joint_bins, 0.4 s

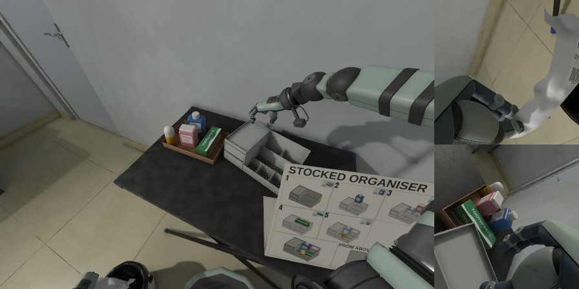R joints 155 44 19 100 15 -30 -80, 545 -260 965, 20 -3 -98, 59 80 10, 40, tips 12 13 105, 20 66 106, 6 65 105, -8 34 55. L joints 15 76 88 96 -25 30 -129, 269 460 485, -2 46 -89, -94 30 17, 0, tips 12 -34 105, 22 -40 105, 5 -41 106, -8 -36 47. Torso joints 596. Base. Head -12 46. Camera 131 -16 1330, 67 -14 -72, -20 -98 0

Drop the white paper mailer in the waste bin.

128 128 128 128 128 128 128 128 128 128 128 128 128 128 128 128 128 128 128 128 131 107 123 97 148 120 141 0 128 128 128 128 128 128 128 128 128 128 128 128 128 128 128 128 128 128
